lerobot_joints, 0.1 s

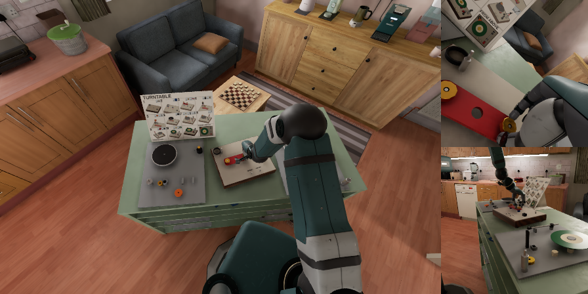R joints -39 59 107 -23 0, 478 355 88, 0 0 -100, 78 63 0, 13, tips 16 29 124, 15 68 125, 7 44 77. Torso joints 845. Base. Head 32 58. Camera -1 210 943, 45 28 -85, 53 -85 0
{"j1.pos": -38.8, "j2.pos": 59.2, "j3.pos": 106.5, "j4.pos": -22.9, "j5.pos": 0.0, "grip.pos": 13, "thumb_x.pos": 15.7, "thumb_y.pos": 28.5, "thumb_z.pos": 124.3, "index_x.pos": 15.0, "index_y.pos": 67.7, "index_z.pos": 125.0, "middle_x.pos": 6.5, "middle_y.pos": 44.3, "middle_z.pos": 76.8, "t1.pos": 845.3, "forward.pos": 0.0, "left.pos": 0.0, "turn_left.pos": 0.0, "pan.pos": 32.0, "tilt.pos": 58.0}

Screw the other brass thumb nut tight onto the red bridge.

{"j1.pos": -38.7, "j2.pos": 59.2, "j3.pos": 106.5, "j4.pos": -22.9, "j5.pos": 0.0, "grip.pos": 18, "thumb_x.pos": 10.7, "thumb_y.pos": 25.5, "thumb_z.pos": 124.3, "index_x.pos": 20.0, "index_y.pos": 70.7, "index_z.pos": 125.0, "middle_x.pos": 6.5, "middle_y.pos": 44.3, "middle_z.pos": 76.9, "t1.pos": 845.3, "forward.pos": 0.0, "left.pos": 0.0, "turn_left.pos": 0.0, "pan.pos": 32.2, "tilt.pos": 58.0}
